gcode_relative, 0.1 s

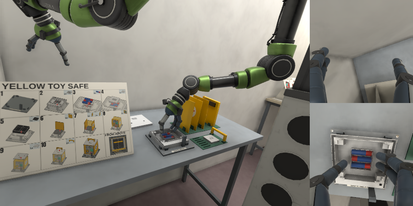R 326 67 53, 11 4 -99, 0 -100 -4, 58, tips 0 -38 146, 12 37 146, -12 37 147. L 701 479 339, 59 -2 -80, -50 -80 -35, 126, tips 0 75 145, 12 -74 147, -12 -74 147. Base. Camera -138 570 410, 72 -62 -32, -62 -78 11

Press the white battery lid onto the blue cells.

T1 G91 G1 X0.0 Y0.0 Z0.0 A0.0 B0.0 C0.2 S57.5
T1 M100 (thumb) 0.0 -1.6 0.5
T1 M100 (index) 0.0 2.8 0.0
T1 M100 (middle) 0.0 2.0 0.1
